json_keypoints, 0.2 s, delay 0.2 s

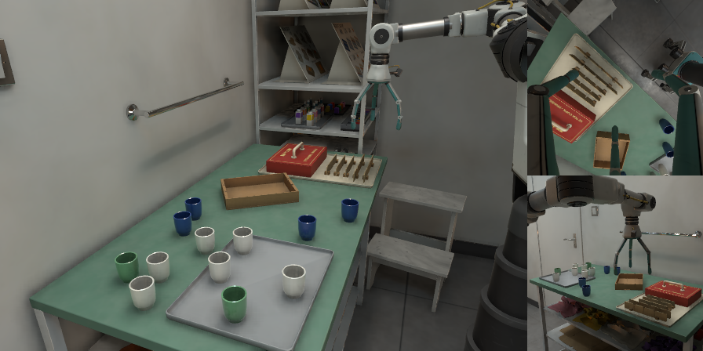R 313 -574 212, 0 0 -100, -6 100 0, 156, tips 0 -84 200, 73 42 200, -73 42 200. Base. Camera 377 787 548, 23 -90 -37, -97 -24 -3
{"arm": {"points": [313.0, -574.2, 332.4, 318.0, -661.9, 212.3, 307.4, -486.0, 212.6], "thumb": [0.0, -84.3, 199.7], "index": [73.3, 42.1, 199.9], "middle": [-73.3, 42.1, 199.9]}, "base": [0.0, 0.0, 0.000]}

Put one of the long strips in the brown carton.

{"arm": {"points": [313.3, -590.8, 304.2, 338.2, -658.5, 184.2, 289.3, -522.6, 184.2], "thumb": [0.0, -66.3, 199.8], "index": [58.6, 34.0, 199.9], "middle": [-58.6, 34.0, 199.9]}}
